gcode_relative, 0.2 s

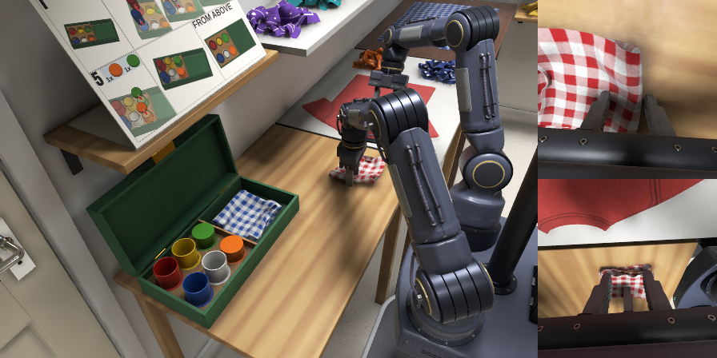R 384 -392 120, 0 44 -90, -100 -1 -1, 38. L 393 -169 14, 0 -5 -100, -4 100 -5, 44. Base. Camera 93 744 802, 42 -65 -64, -87 -49 -8

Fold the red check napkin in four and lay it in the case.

T2 G91 G1 X0.0 Y0.0 Z0.8 A-0.4 B0.0 C0.0 S39.6
